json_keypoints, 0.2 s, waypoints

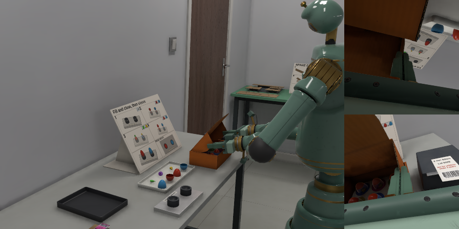R 494 -103 113, 98 -4 -21, -4 -100 -2, 1. L 499 90 105, 97 -1 -23, 0 100 -3, 1. Base. Camera -40 1618 650, 42 -87 -24, -90 -44 2
{"right": {"points": [376.7, -98.5, 138.2, 494.5, -92.7, 113.5, 493.5, -113.7, 113.1]}, "left": {"points": [382.6, 90.8, 132.5, 499.4, 100.7, 104.7, 499.4, 79.5, 105.4]}, "base": [0.0, 0.0, 0.000]}

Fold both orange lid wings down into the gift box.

{"right": {"points": [369.9, -99.2, 115.3, 489.4, -93.1, 102.1, 488.7, -113.1, 101.4]}, "left": {"points": [375.7, 92.1, 107.0, 494.5, 102.5, 89.8, 494.6, 82.5, 90.4]}, "base": [-0.1, -0.3, 0.000]}
